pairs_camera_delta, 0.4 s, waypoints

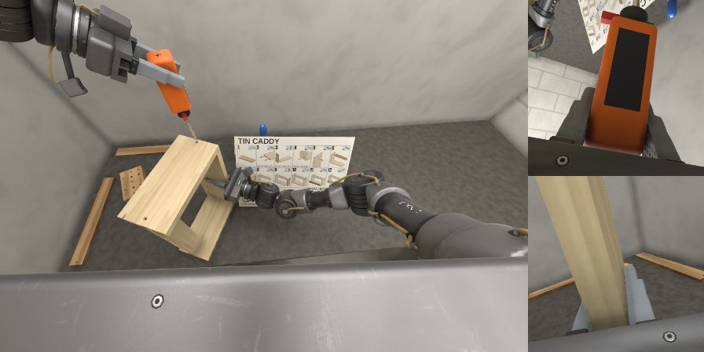R -186 4 681, -95 -30 11, 31 -80 51, 18. L -170 -195 367, 72 8 69, -38 -79 49, 42. Base. Camera 764, 0 -53 -85

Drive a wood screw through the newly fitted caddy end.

R: position x=+0 y=+1 z=+1 rotation rx=-1.8 ry=-0.5 rz=+0.1 grip=-18 | L: position x=+1 y=+4 z=+11 rotation rx=-0.2 ry=+0.0 rz=+0.9 grip=-10 | base forward=+0 left=+0 turn_left=+0.0
